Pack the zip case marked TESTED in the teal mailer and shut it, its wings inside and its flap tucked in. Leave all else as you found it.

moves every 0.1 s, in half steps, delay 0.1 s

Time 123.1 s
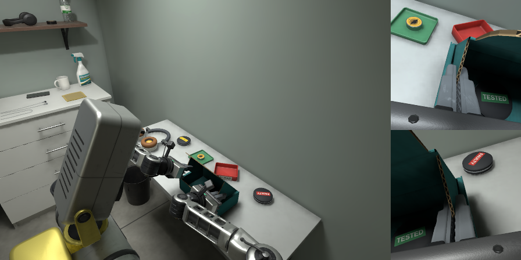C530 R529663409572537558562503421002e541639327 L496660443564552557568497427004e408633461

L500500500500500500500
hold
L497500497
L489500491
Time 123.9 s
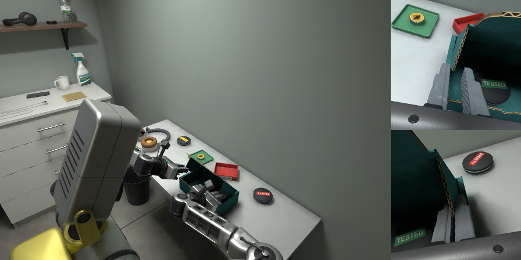C530 R529663409572538558562503422002e541638327 L489657438564555554564501423016e406631461

L468442473502536538500
L478440479500542540500
L489442482499546538500
L498446487497546534500
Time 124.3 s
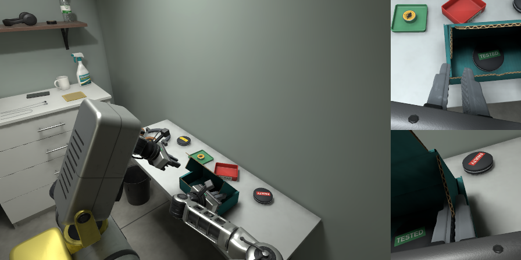C530 R529663409572538558562503422002e541638327 L483644433559572537538516409016e399623460

L508450491498548533536
L515454492497550531500
L524458494497550529500
L532466496495552525500
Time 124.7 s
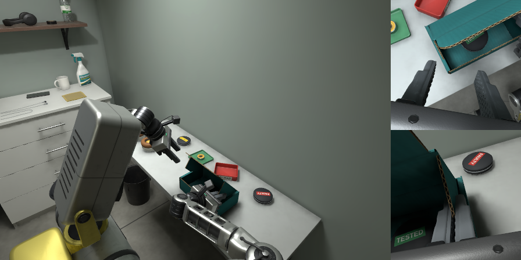C530 R529663409572538558562503422002e541638327 L485633431549586515499518402052e402618459

L539474497492554522500
L545482499492554519500
L547492501491552516500
L548506499490552515500
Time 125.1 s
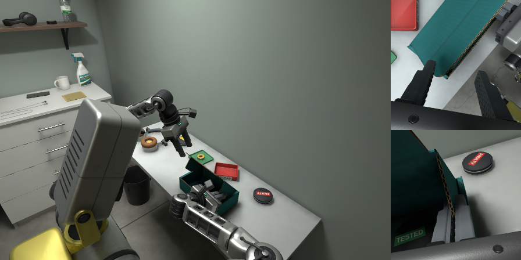C530 R529663409572538558562503421002e541638327 L494628430536593492458509410052e415615456

L550516500490548512500
L550520503491540508500
L549522508493530505500
L545520512495520503500
